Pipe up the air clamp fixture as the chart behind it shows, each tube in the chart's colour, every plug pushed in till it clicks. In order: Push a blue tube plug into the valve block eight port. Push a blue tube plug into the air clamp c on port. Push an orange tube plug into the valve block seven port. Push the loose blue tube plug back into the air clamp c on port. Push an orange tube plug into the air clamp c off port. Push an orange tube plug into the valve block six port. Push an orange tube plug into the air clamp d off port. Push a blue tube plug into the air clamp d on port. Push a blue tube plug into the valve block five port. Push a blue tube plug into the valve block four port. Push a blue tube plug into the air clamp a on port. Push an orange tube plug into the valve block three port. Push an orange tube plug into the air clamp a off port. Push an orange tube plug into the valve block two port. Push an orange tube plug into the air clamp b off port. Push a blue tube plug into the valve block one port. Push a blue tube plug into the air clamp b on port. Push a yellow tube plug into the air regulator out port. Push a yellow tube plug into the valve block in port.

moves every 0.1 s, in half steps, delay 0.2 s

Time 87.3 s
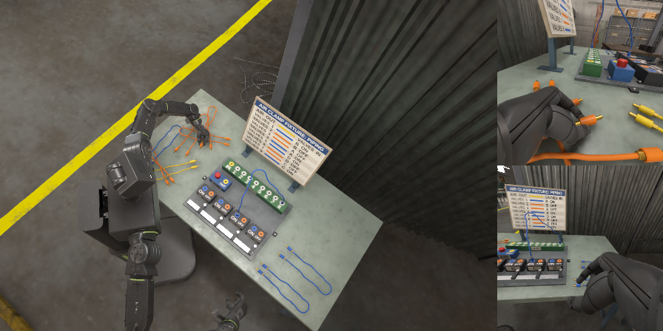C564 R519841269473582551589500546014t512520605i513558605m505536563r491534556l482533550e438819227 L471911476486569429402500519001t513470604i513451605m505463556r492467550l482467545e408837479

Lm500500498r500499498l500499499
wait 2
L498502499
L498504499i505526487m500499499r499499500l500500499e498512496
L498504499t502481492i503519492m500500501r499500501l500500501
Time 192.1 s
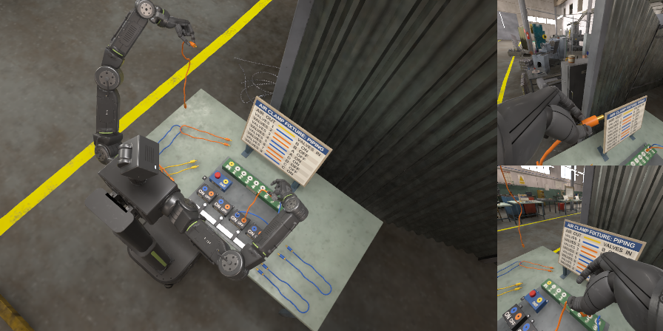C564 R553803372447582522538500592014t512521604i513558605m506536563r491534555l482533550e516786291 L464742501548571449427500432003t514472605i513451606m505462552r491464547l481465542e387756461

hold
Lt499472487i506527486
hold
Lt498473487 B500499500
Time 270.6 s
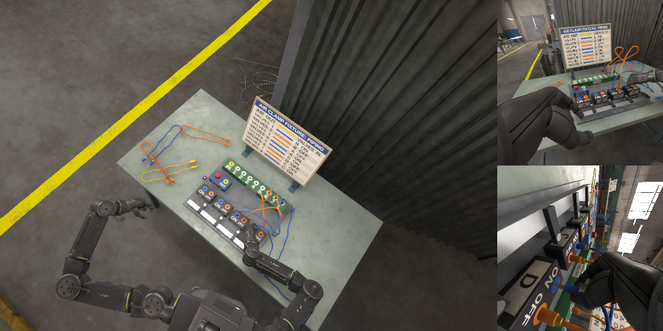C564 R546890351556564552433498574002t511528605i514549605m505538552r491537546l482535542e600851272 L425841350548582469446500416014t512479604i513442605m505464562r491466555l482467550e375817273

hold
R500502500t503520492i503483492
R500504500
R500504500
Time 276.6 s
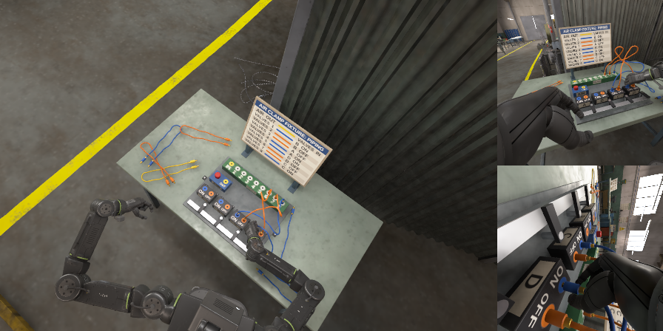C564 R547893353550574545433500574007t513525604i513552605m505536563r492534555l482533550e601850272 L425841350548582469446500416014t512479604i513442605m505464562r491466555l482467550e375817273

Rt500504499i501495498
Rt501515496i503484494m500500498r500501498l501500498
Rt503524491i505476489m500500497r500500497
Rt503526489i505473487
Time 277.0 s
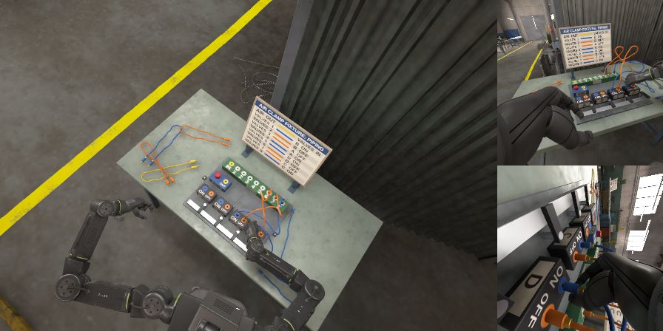C564 R547893353550574545433500574003t513527604i513549606m505537563r492533555l482533550e601850272 L425841350548582469446500416014t512479604i513442605m505464562r491466555l482467550e375817273

Rt503526488i505474486m500500497r500500498l501500498
Rt503523491i505477489m500500497r500500498
Rt502514495i503485494r500500498l500500498
Rt501513496i502486495m500500497r500500498l500500498
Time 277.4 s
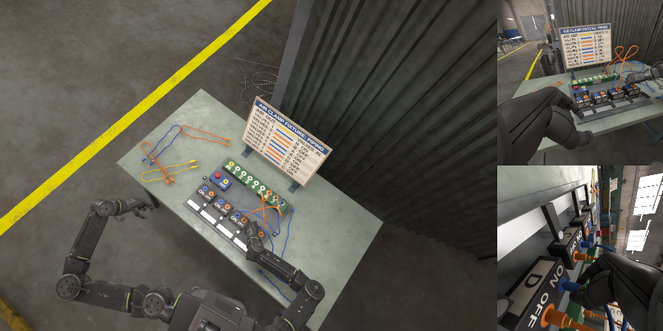C564 R547893353550574545433500574000t513529604i513547605m505537559r492534552l483533548e601850272 L425841350548582469446500416014t512479604i513442605m505464562r491466555l482467550e375817273

Rr500500498l500500498
Rt501517494i502482493m500500497r500500498l500500498
Rt502515495i503485494r500500498
Rt502516495i502483493m500500498r500501498l500501498
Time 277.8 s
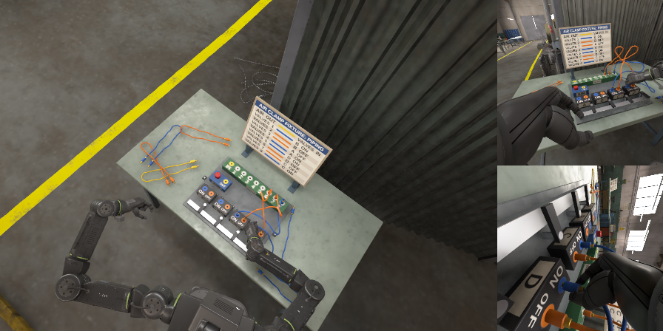C564 R547893353550574545433500574001t513528604i513547606m505537556r492534550l482533546e601850272 L425841350548582469446500416014t512479604i513442605m505464562r491466555l482467550e375817273

Rt502522491i500477489m500501498
R500504496t503529486i503471483
R500508496t504533483i506467480r499501499l500501499
R499512494t506536480i508465476
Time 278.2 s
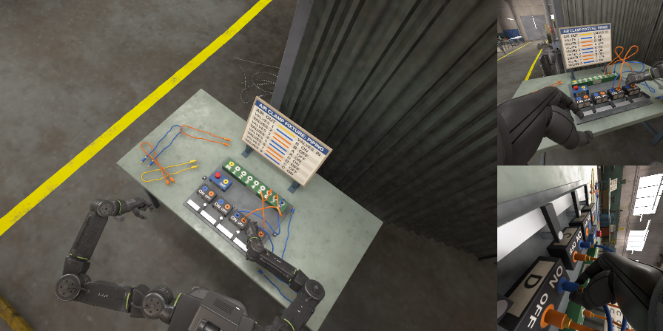C564 R547893353550574545433500574001t512529604i514547606m505537553r492535548l482534543e601850272 L425841350548582469446500416014t512479604i513442605m505464562r491466555l482467550e375817273

R501516493t506537478i508464474r500501499
R501522493i509463474
R501524493
hold
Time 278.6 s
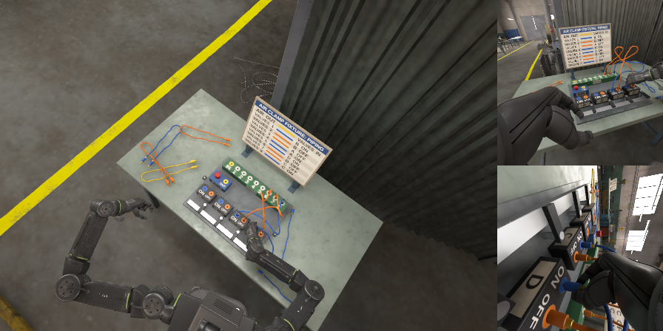C564 R547894353550574545433499574000t510531603i513547606m505538553r492536547l482535543e601851272 L425841350548582469446500416014t512479604i513442605m505464562r491466555l482467550e375817273

R499518494
hold
hold
hold
R498512492t510531481
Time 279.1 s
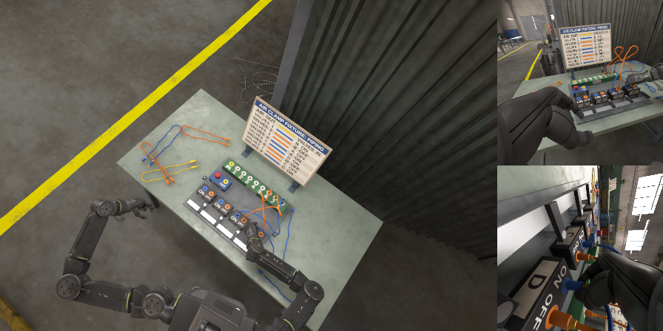C564 R548895353550574546433499575000t507535602i513547606m505538552r492536546l482535543e601852271 L425841350548582469446500416014t512479604i513442605m505464562r491466555l482467550e375817273

R498510492t509526486i507468480m500500501r500500502l500500501
Rt507508497i503486493m500498503r500497503l500500503
R497508490t506490502i500506499m500499505r500498505l500499504
R494506487496498500500t505486503i499511500m500499509r500498508l501498506
R488504486t505486502i498511500m500500508r500499508
Rt503490501r500500506
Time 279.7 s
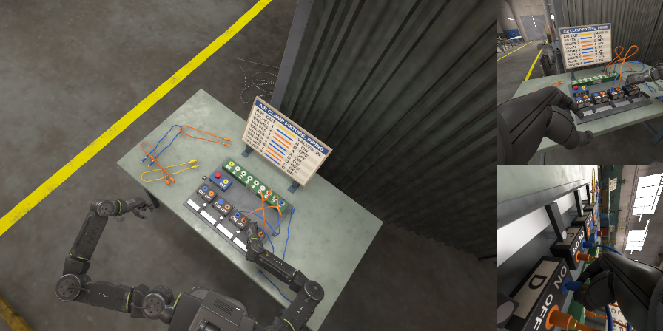C564 R547895352550574545433500575002t510529603i514551605m505536556r492534549l481534546e601852271 L425841350548582469446500416014t512479604i513442605m505464562r491466555l482467550e375817273

R497496495498500501500t501497500i500502500
Rt499501500i500499500
R501498497t499502500r500500499
hold
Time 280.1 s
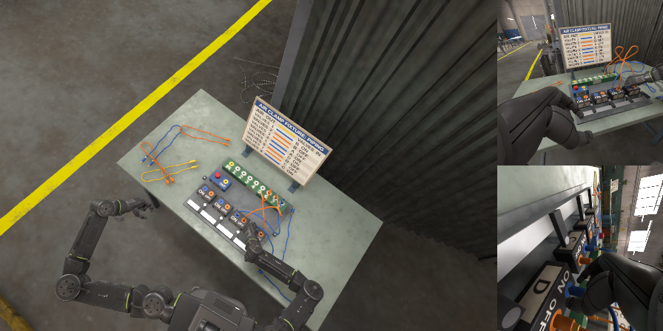C564 R546896351549575544433501574017t513519605i513559605m505536563r492534556l482533550e600852271 L425841350548582469446500416014t512479604i513442605m505464562r491466555l482467550e375817273

Rt500501500
R502494499t500504499i500497499m500500499
R504488500t500508498i501492498m500500498r500500498l500500499
R505484502t500504500i500495500m500501500r499500500l500500501
Rt500502501i500498501m500500501r500500501l500500501
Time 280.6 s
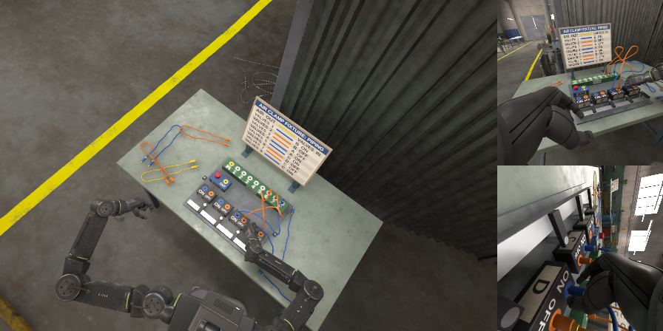C564 R546895351549575544433501574013t513521604i513558605m505536563r492534556l482533550e600852271 L425841350548582469446500416014t512479604i513442605m505464562r491466555l482467550e375817273

Rt500501501i500499501r500500501
Rt500503500i500496500
Rt500505500i501495500
Rt500501500i501495500
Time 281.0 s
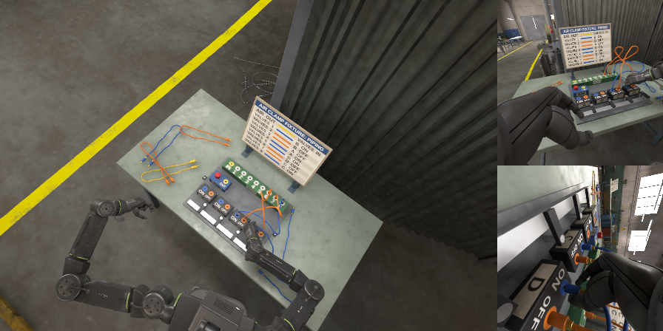C564 R546894352549575544433501574006t513526605i513553605m505536563r492534556l482533550e601851272 L425841350548582469446500416014t512479604i513442605m505464562r491466555l482467550e375817273

Rt500507498i501494498m500500499
Rt501517493i502484493m500500498r500500498l500500498
Rt503527488i505476487m500500497
Rt503528487i505475487r500500497l501500498
Rt503528487i505475487m500500497l501501498
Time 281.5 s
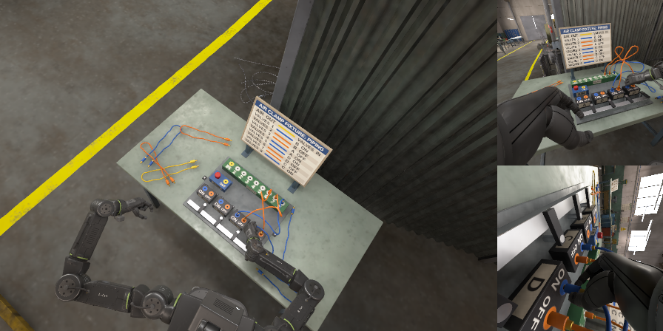C564 R546894352549575544433501574003t513527604i513549605m505536561r492534555l482533549e601851272 L425841350548582469446500416014t512479604i513442605m505464562r491466555l482467550e375817273

Rr500500498
Rm500500497r500500498l500500498
Rr500500498l500500498
hold
Rm500500497r500500498l500500498
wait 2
R501502497m500501498r500501498l500501499
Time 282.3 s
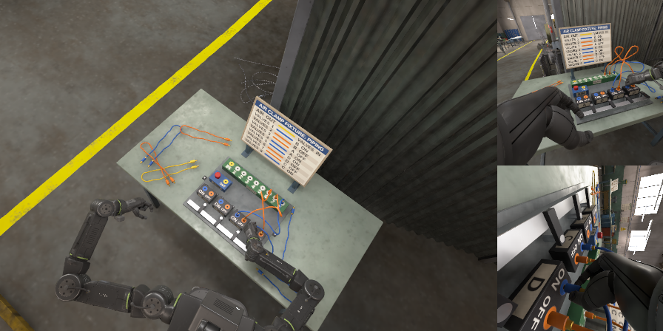C564 R546894352549575544433501574002t513528604i514549605m506537556r492533550l482534545e601851272 L425841350548582469446500416014t512479604i513442605m505464562r491466555l482467550e375817273

R502506499
R503510496
R503516496
R504520496
R504524496r500501499l500501499
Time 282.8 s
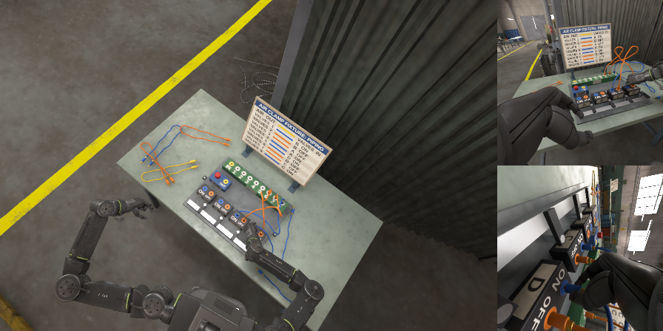C564 R546894352549575544433501574002t512528604i513549605m506538553r492534548l482535543e601851272 L425841350548582469446500416014t512479604i513442605m505464562r491466555l482467550e375817273

hold
R505518497t507526488
hold
hold
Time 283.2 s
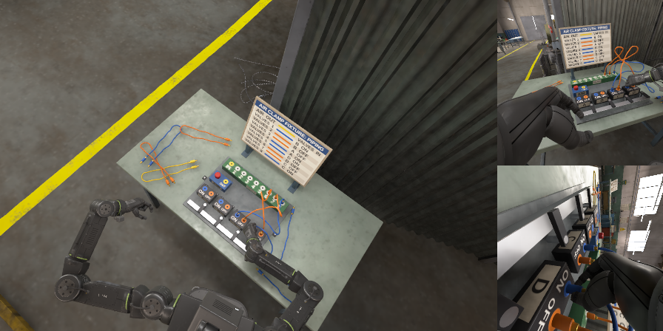C564 R546895351549575544433500574002t510529604i513550605m506538553r492535547l482535543e600852271 L425841350548582469446500416014t512479604i513442605m505464562r491466555l482467550e375817273

R504500498
R504492498t508526488r499501500e504488507
R504490500
hold
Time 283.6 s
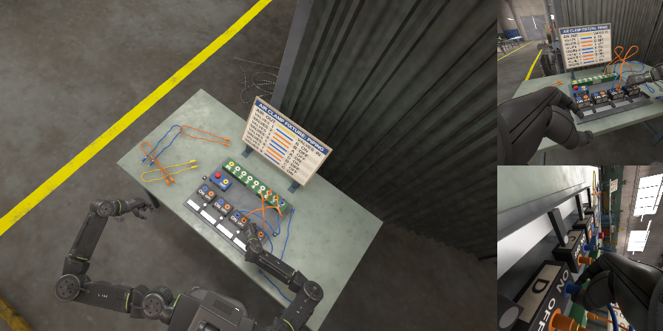C564 R546895352549575544433500574002t510529604i513549605m506538553r492535547l482536542e600852271 L425841350548582469446500416014t512479604i513442605m505464562r491466555l482467550e375817273

hold
hold
hold
hold
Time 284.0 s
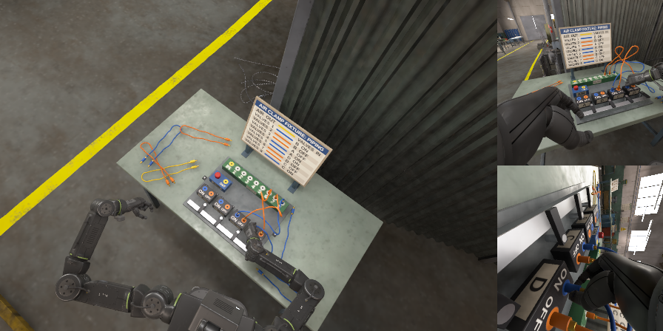C564 R546895352549575544433501574002t514528604i514549605m506538553r491536547l481536542e601851272 L425841350548582469446500416014t512479604i513442605m505464562r491466555l482467550e375817273

hold
hold
R502494495
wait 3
R500496496t501514495i502486495
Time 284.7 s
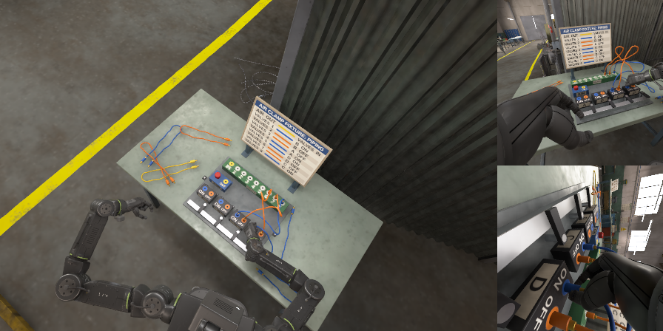C564 R546895352549575544433501574002t514529604i514549605m506538553r491536547l481536542e601850272 L425841350548582469446500416014t512479604i513442605m505464562r491466555l482467550e375817273

Rt499500500i500499500
R497492490t500499500i500501500
R493484486t500498500i500501500
R489474479i500501499
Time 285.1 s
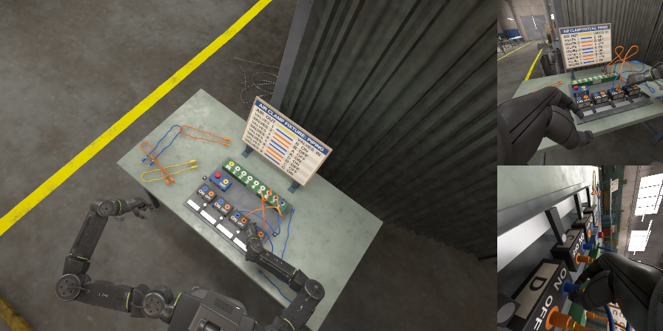C564 R546894352549575544433501574004t514528604i514550606m506538553r491536547l481536542e601850272 L425841350548582469446500416014t512479604i513442605m505464562r491466555l482467550e375817273

R491462469t500497500i500502500
R518448442497504504500t499494500i499505500m500499504r500499503l500499503
R549436410491510509500i499505500m500500505
R581442385485520519500m500500505r501498504l500499503
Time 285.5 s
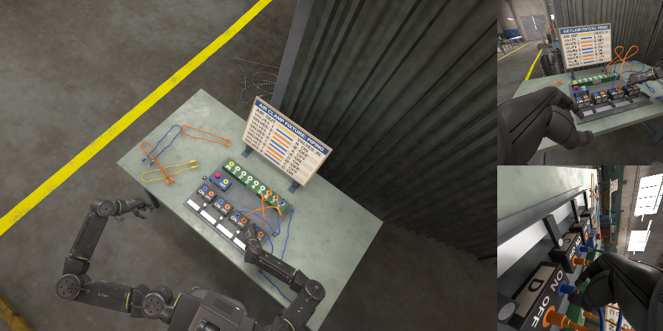C564 R545891349549575544433501574007t514526604i514553605m506538553r491536547l481536542e602850272 L425841350548582469446500416014t512479604i513442605m505464562r491466555l482467550e375817273

R599454372480528526500t499499500r500499504l501498504e586448391
R608466367477536534500m500500502r500500503l501499503e586438369
R611476374473542540500m500500502r500500503
R606492408472546547500l500500501
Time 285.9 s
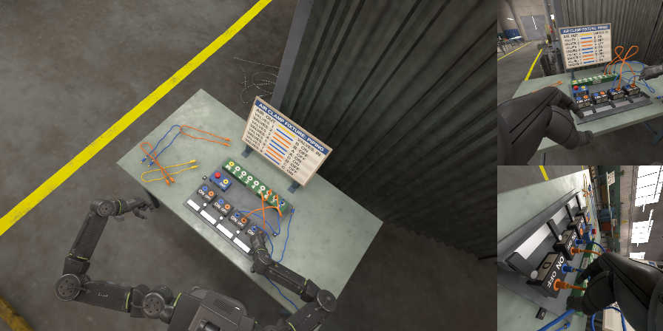C564 R555882333546582535439500580014t513521604i513558605m506537558r492534551l482534546e613844259 L425841350548582469446500416014t512479604i513442605m505464562r491466555l482467550e375817273

R596508454473550554500m500500502r500500502l500500501
R581526515476554559500l500500501
R568540564481556561500m500500502r500500501
R559546596487556563500
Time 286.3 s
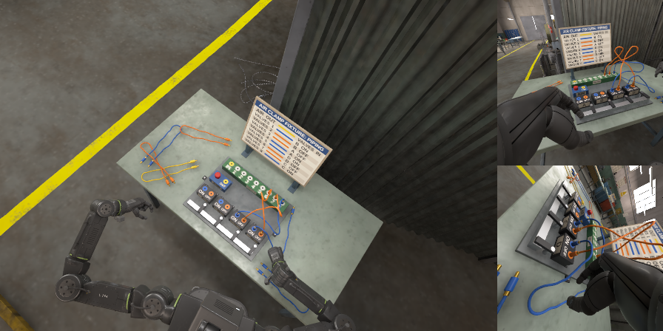C564 R572880316529595513460500592014t513521604i513558605m506537560r492534554l482533549e624833238 L425841350548582469446500416014t512479604i513442605m505464562r491466555l482467550e375817273

R554550607492554564500
R552550608499554565500
R550552604503554563500
R546552591506550557500e475540539
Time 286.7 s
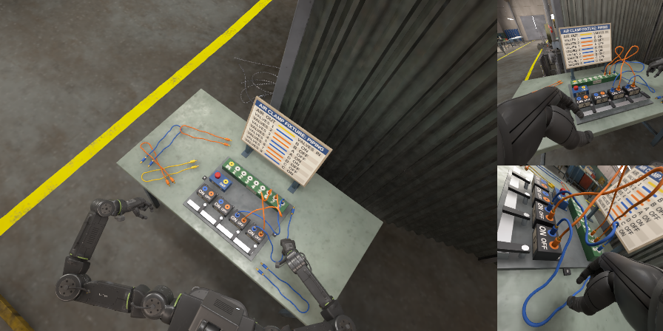C564 R581887328495600499491501600014t513521604i513558605m506537562r492534555l482533549e623835240 L425841350548582469446500416014t512479604i513442605m505464562r491466555l482467550e375817273

R539550577509544549500
R529546557510534538500
R520538539509526527500
R513524521507516514500
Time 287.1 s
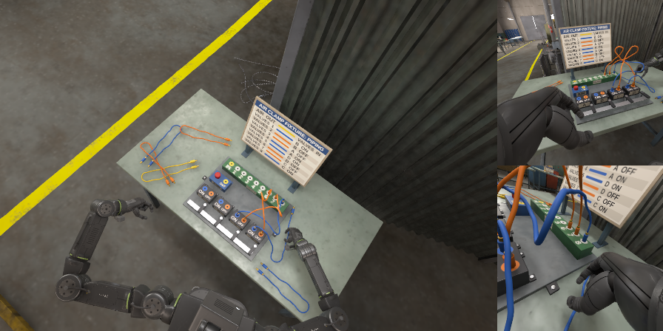C564 R587896345462592506519501598014t513521604i513558605m506537562r492534555l482533549e619842247 L425841350548582469446500416014t512479604i513442605m505464562r491466555l482467550e375817273

hold
R503504501
hold
hold
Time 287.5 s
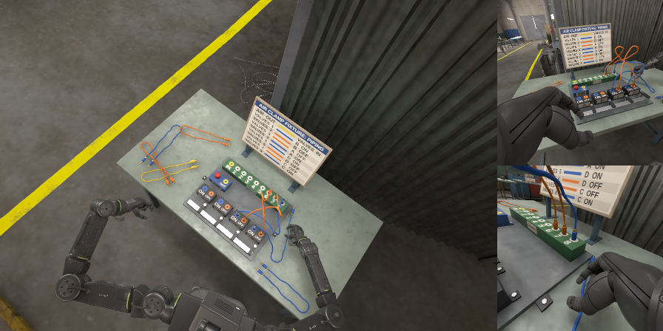C564 R590900350453587514530500595014t513521604i513558605m506537562r492534555l482533549e617846249 L425841350548582469446500416014t512479604i513442605m505464562r491466555l482467550e375817273

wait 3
R499500498
hold
hold
R499506498t500505500i500495500l500499501
R499512498501500502500
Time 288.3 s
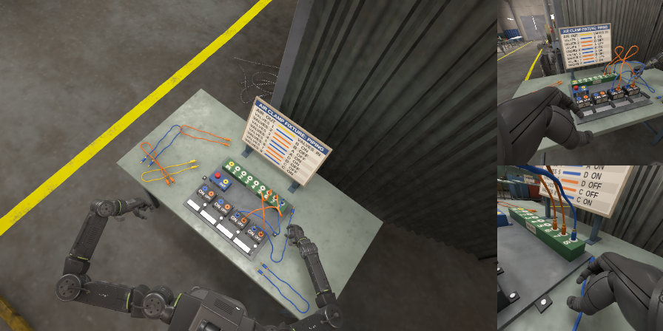C564 R590901350453587515530500595014t513521604i513558605m506537562r492534555l482533549e616846249 L425841350548582469446500416014t512479604i513442605m505464562r491466555l482467550e375817273

R499522498i500495500
R499530498t500504500i501495500
R499534498500502500500t500504500i501495500
R499536498t500504500
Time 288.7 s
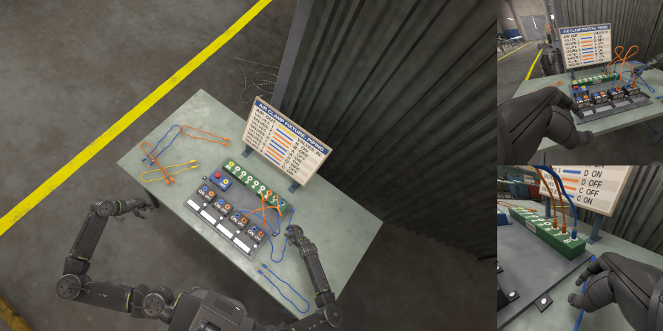C564 R589903350452587515530500595007t513525604i513553605m506537562r492534555l482532550e616847249 L425841350548582469446500416014t512479604i513442605m505464562r491466555l482467550e375817273

R499532498t500504500i500497500
R501528497t500506498i501493498l501500499
R501520497501500502500t500501500i500499500l501500500
R500516496t500506498i501494498l500500499
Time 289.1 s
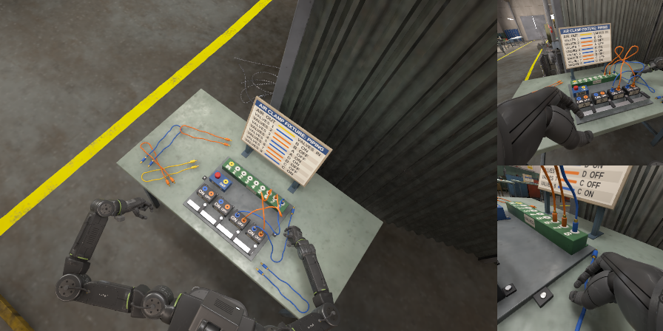C564 R589908351452587515531500595001t513529604i514548605m506537562r492534555l482532550e614849250 L425841350548582469446500416014t512479604i513442605m505464562r491466555l482467550e375817273

R505508493t501512496i502488495m500500497r500500498l500500498
R511504486t500499500i500499500m499500500r499500500l500501500
R519500479t500497501i499505501r500500501l500500501
R522500473i499504501r500500501
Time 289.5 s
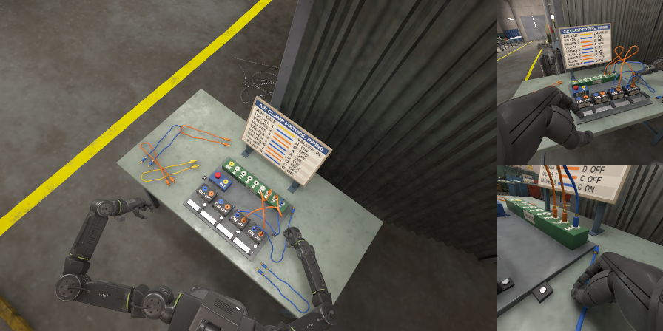C564 R589912350452586516531500595000t513534603i514543604m506537561r492534555l482532549e613851250 L425841350548582469446500416014t512479604i513442605m505464562r491466555l482467550e375817273

R527500469t499498501
R532500466
R536500460t500504499i501495498r500500499l501500499
R542502454t500509497i502490496m501500497r500500497l501500498
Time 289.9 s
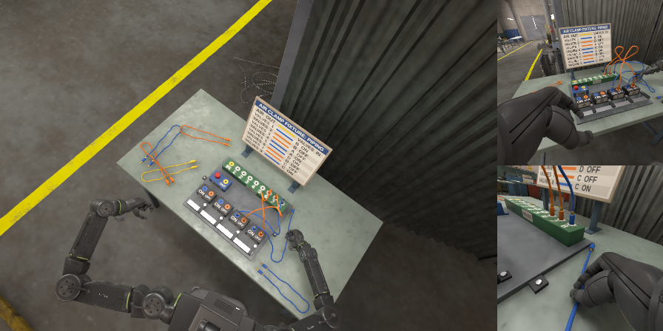C564 R593912347452586516531500595000t514532604i514547605m505537562r492534556l482532550e615849247 L425841350548582469446500416014t512479604i513442605m505464562r491466555l482467550e375817273

R551500445
R560500436t498496501i499504501m500500501r500500501l500500501
R562500433t498496501
R545500448i499503501
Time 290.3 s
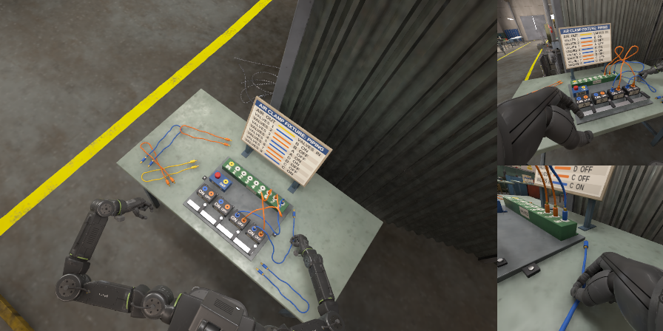C564 R599912340452586516531500595000t514535603i514544604m505537560r492534553l482533548e618847241 L425841350548582469446500416014t512479604i513442605m505464562r491466555l482467550e375817273

R525500470t498497501
Rt498497501
Rt498497501
hold
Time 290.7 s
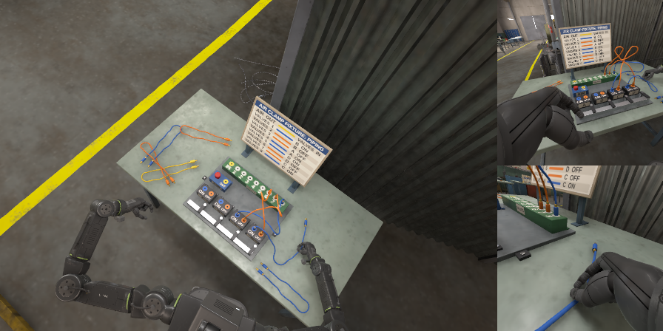C564 R607912331452586516531500595000t514533604i513547605m505537562r492534555l482532550e620844234 L425841350548582469446500416014t512479604i513442605m505464562r491466555l482467550e375817273

R501500497t497497501
hold
hold
R499500498t497497500
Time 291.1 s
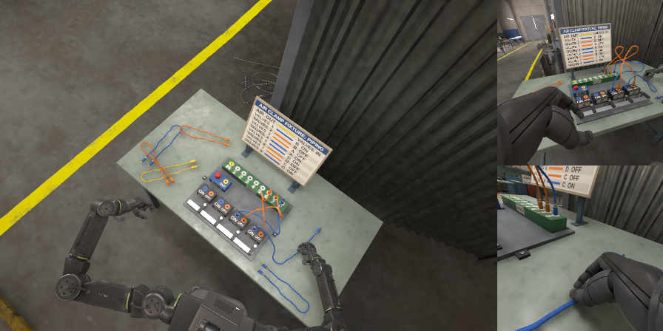C564 R607911331452586516531500595000t514532604i513547605m505537562r492534555l482532550e621844234 L425841350548582469446500416014t512479604i513442605m505464562r491466555l482467550e375817273

hold
Rt497497500
Rt497496500i500501500
R504486498501506502500t497490500i499507500
R510464497502516504500t497485500i499510500
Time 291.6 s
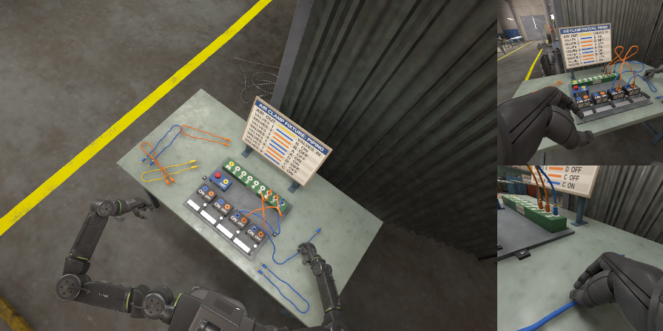C564 R607911331452586516531500595000t513531604i513547605m505537562r492534555l482532550e621843234 L425841350548582469446500416014t512479604i513442605m505464562r491466555l482467550e375817273

R520432495503530505500t499488500
R530400494504546507500t502497500
R538378492506556508500t502502500
R547370492506560508500i500501500
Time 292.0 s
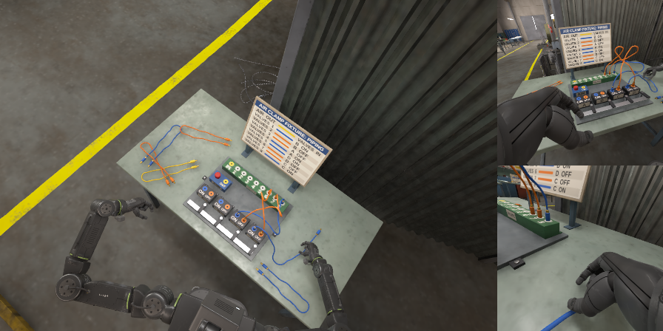C564 R610905331452585521541500591016t510518604i513556605m505537562r492534555l482532550e622840232 L425841350548582469446500416014t512479604i513442605m505464562r491466555l482467550e375817273

R555368493508564507500
R560372494508564507500
R560388494510562506500
R555414494510556506500
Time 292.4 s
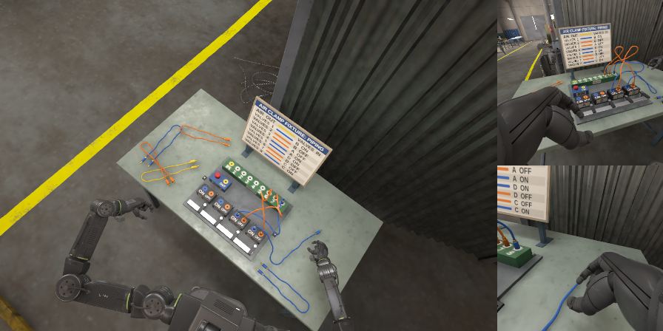C564 R616887330458583537566500575014t512520604i513557605m505537562r492534555l482532550e625831224 L425841350548582469446500416014t512479604i513442605m505464562r491466555l482467550e375817273

R546452494507546505500
R536490495506534504500
R522510495504522503500
R512512496
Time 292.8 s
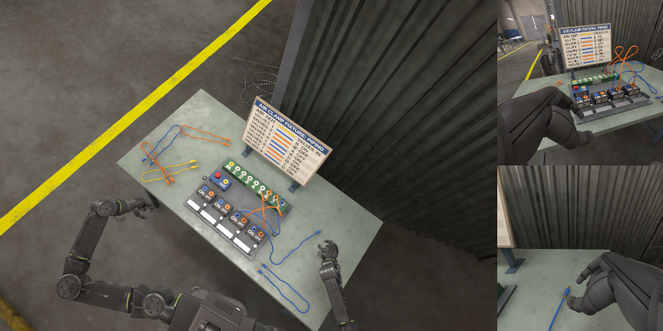C564 R627871330471579553588500548014t512520604i513558605m505537562r492534555l482532550e626826220 L425841350548582469446500416014t512479604i513442605m505464562r491466555l482467550e375817273

hold
R501502497500502500500
hold
hold
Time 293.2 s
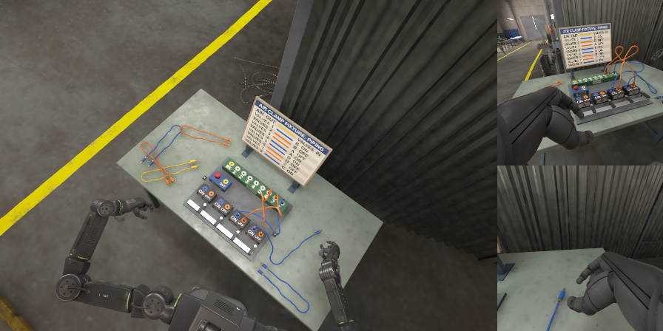C564 R629872330474578556591500542014t512520604i513558605m505537562r492534555l482532550e626828220 L425841350548582469446500416014t512479604i513442605m505464562r491466555l482467550e375817273

B500501500
B503505497
B507514491
B512523486
B517532481
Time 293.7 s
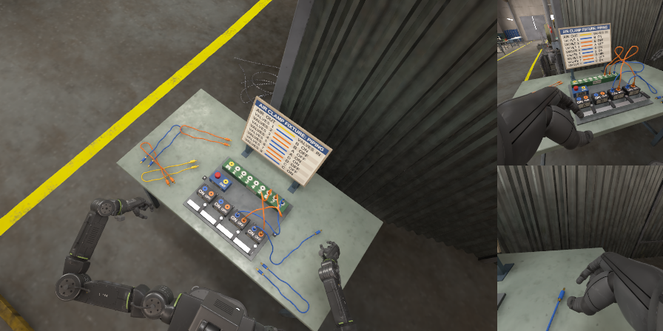C564 R629873330474578557591500541014t512520604i513558605m505537562r492534555l482532550e625828221 L425841351548582469445500416014t512479604i513442605m505464562r491466555l482467550e374817274

B521540476
B524547471
B527552468
B530555466
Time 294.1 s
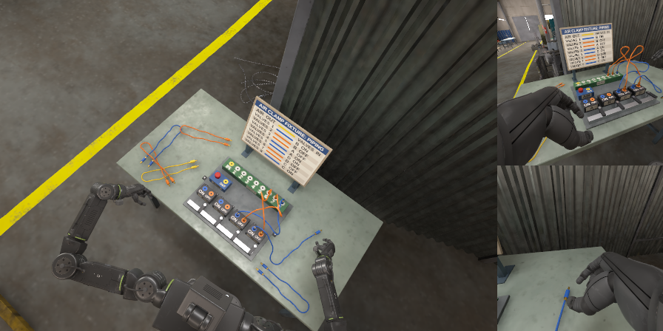C564 R624873333478578558593500536014t512520604i513558605m505537562r492534555l482532550e614828224 L422841365546582466441500419014t512479604i513442605m505464562r491466555l482467550e367817292

B532558464
B532559463
B532559464
B531557465
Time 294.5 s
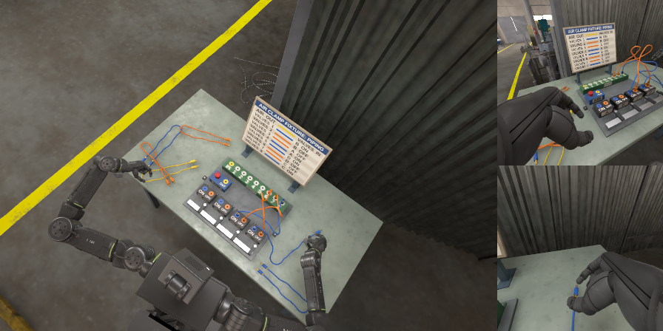C564 R615873340485578560597500525014t512520604i513558605m505537562r492534555l482532550e595828232 L417841396542582461432500427014t512479604i513442605m505464562r491466555l482467550e356817324

B529554467
B526549470
B522543473
B519536478
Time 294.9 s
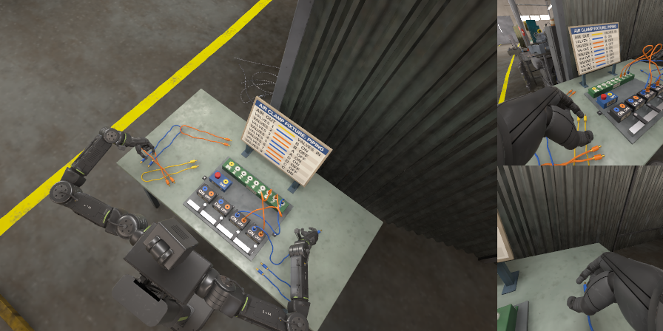C564 R607872348491579561599500515014t512520604i513558605m505537562r492534555l482532550e576828242 L416841424538582456425500434014t512479604i513442605m505464562r491466555l482467550e348817360

B515528483
B510519488
B504510494
hold
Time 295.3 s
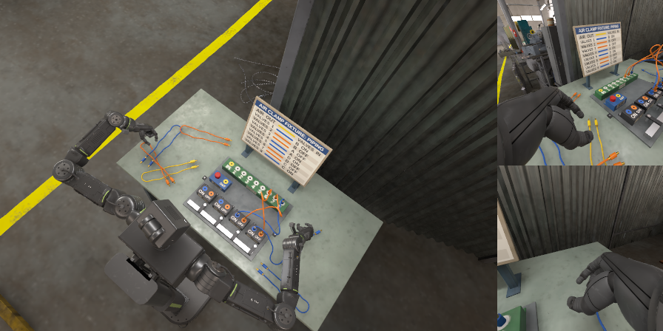C564 R603872353495579562600500509014t512520604i513558605m505537562r492534555l482532550e564827250 L417841440535582454421500439014t512479604i513442605m505464562r491466555l482467550e345817382

hold
hold
hold
hold
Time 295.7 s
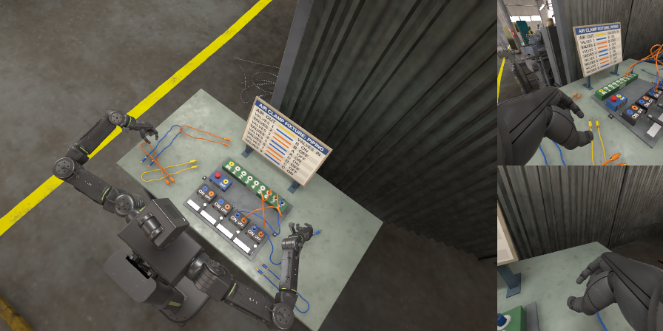C564 R603872352495578562600500508014t512520604i513558605m505537562r492534555l482532550e562827251 L418841441535582454420500440014t512479604i513442605m505464562r491466555l482467550e344817386

hold
hold
hold
hold
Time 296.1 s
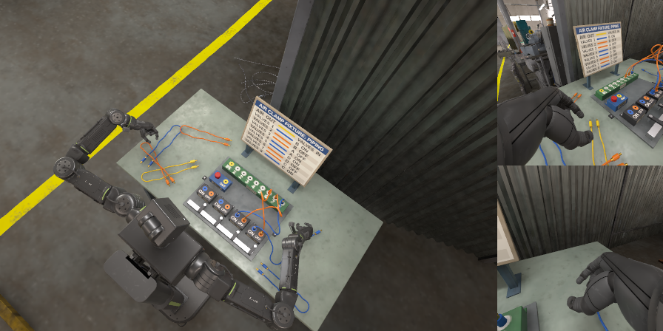C564 R603873353495579562600500508014t512520604i513558605m505537562r492534555l482532550e562828251 L418841441534582454420500440014t512479604i513442605m505464562r491466555l482467550e344817386

hold
hold
R517514494503514500500
R538528486506528500500
